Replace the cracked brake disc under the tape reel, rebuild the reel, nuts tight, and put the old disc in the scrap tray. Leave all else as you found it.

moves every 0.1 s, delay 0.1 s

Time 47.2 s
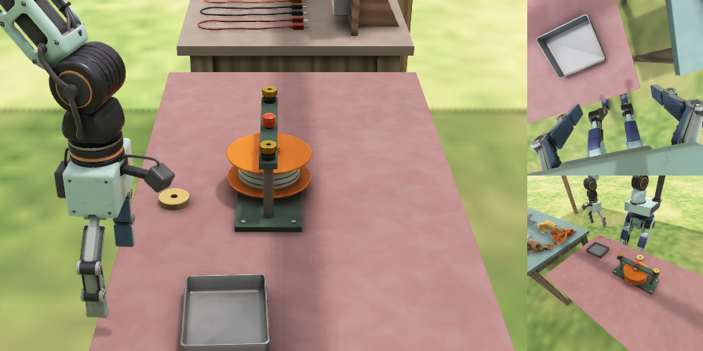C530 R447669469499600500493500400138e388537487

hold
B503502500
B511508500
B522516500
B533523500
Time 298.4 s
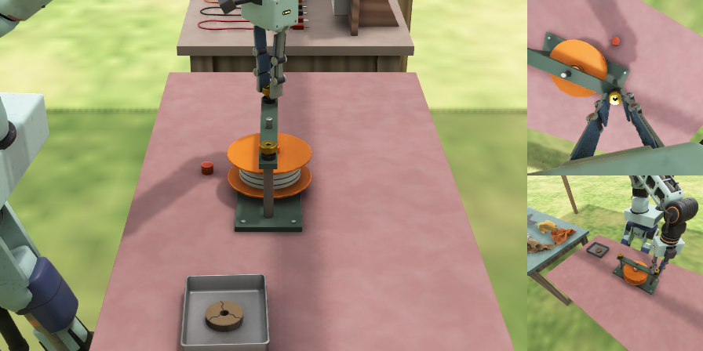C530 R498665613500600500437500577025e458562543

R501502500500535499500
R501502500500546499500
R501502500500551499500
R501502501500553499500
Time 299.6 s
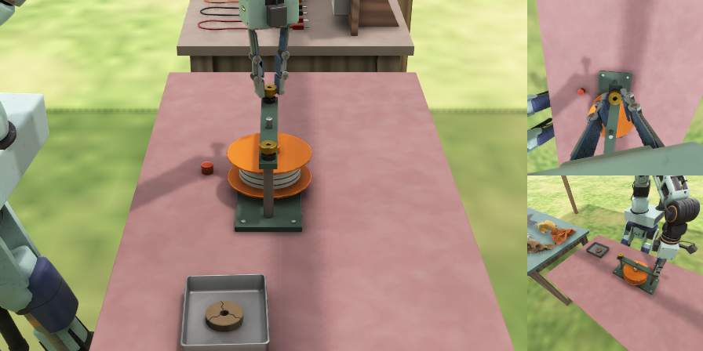C530 R498666613500600499597500526025e447553556

R501501501501553500500
R501501501501553500500
R501501501501552501500
R501501501501552500500
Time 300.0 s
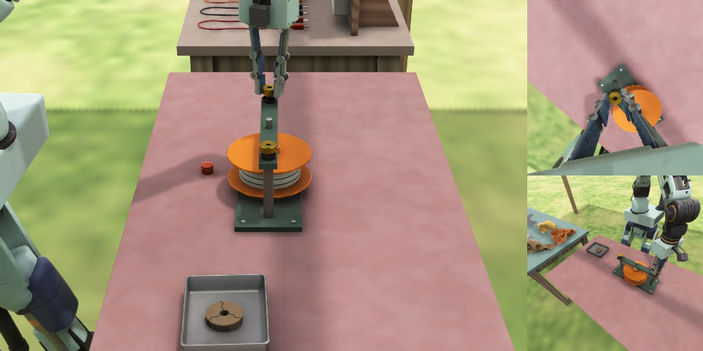C530 R498666613500600499587499450025e443552561

R501501502501553500500
R501501502501553501500
R501501502501552500500
R501501502501552500500
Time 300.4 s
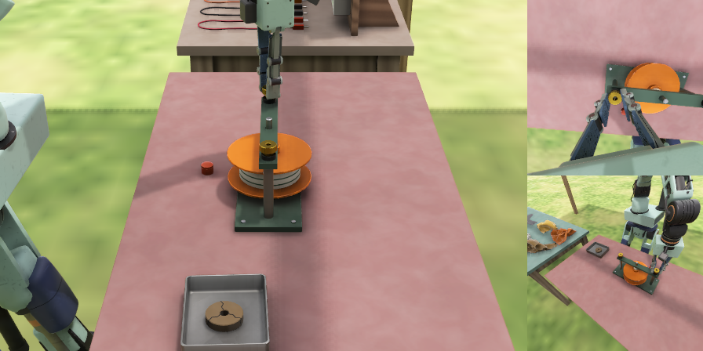C530 R498666613499600499527499404025e439551566

R501501502501553500500
R501501502502551500500
R501500502502552500500
R501500501501552500500
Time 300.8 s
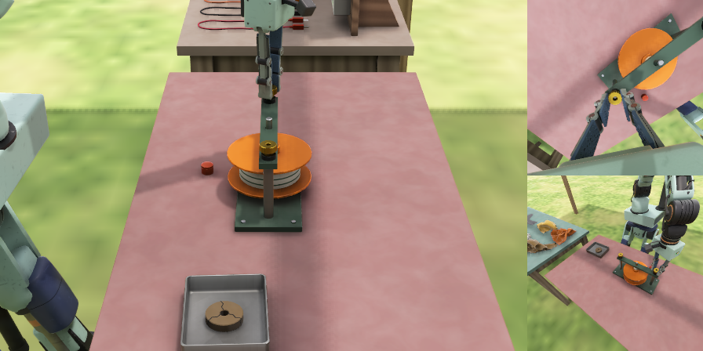C530 R498666613499600499451499413025e436551571

R501500501501553500500
R501499501501552499500
R501499501501553499500
R501498501501553500500
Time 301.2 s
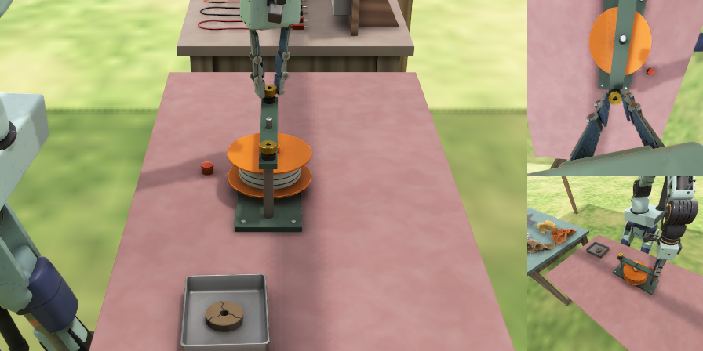C530 R498666613499600500404499472025e432551576

R501498501501552500500
R501498501501552499500
R501497501501550499500
R501497501501544500500
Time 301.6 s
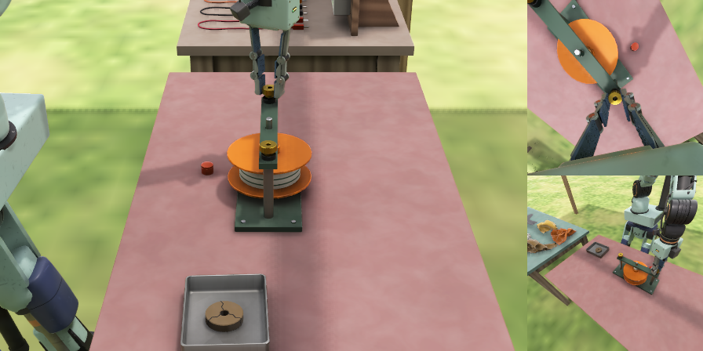C530 R498666613500600500412500548025e428552581

R501497501501535500500
R501497501501521499500
hold
hold
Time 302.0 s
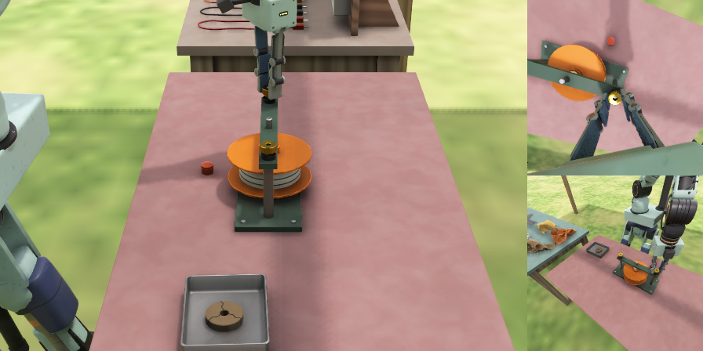C530 R498666612500600500448500585025e426554585

R501498500500499500511
R501500500500496500500
R501500500501482499500
R500500500501466499500
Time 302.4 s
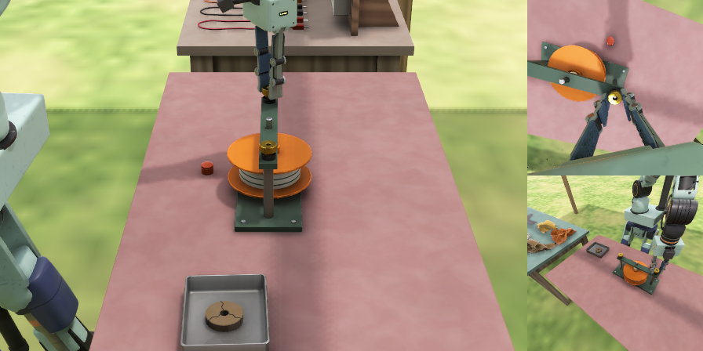C530 R498665613500600500447500585032e426554585

R500500500500455500500
R499500500500450500500
R499500500500448500500
R499500500500448499500
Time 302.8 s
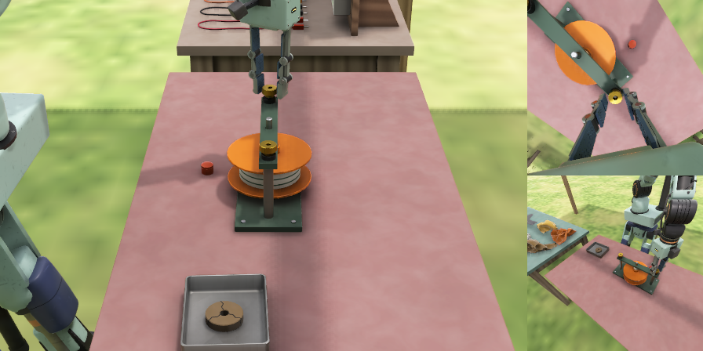C530 R498666613500600501408500538037e429552580

R500500500500448499500
R500500500500449500500
R500500500500448500500
R500500500500448500500
